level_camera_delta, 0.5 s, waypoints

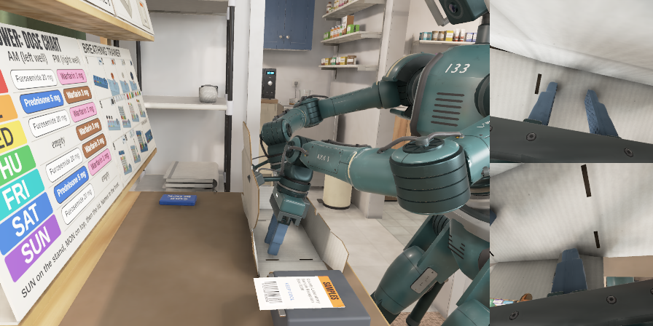R 132 348 869, 23 94 -25, -2 26 97, 0. L 70 362 738, -27 96 -2, -7 0 100, 40. Base. Camera 387, 1 24 97, 100 -3 0

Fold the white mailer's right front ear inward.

R482490530494469525500 L501519499499501498501
